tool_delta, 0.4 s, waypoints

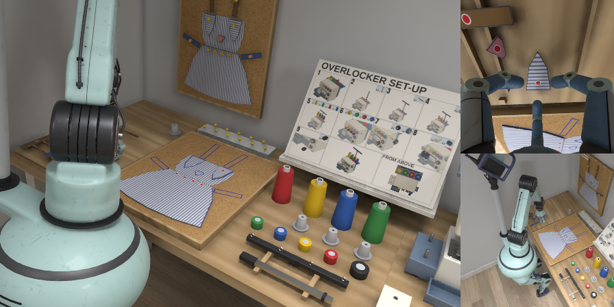R -320 656 1104, 0 100 -1, 91 0 41, 47, tips 0 -31 133, 27 16 133, -27 16 132. Base. Camera 668, 5 49 87, 100 -9 0

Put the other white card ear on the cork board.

R501502525500500496501t500500500i500500500m500500500 B500500500
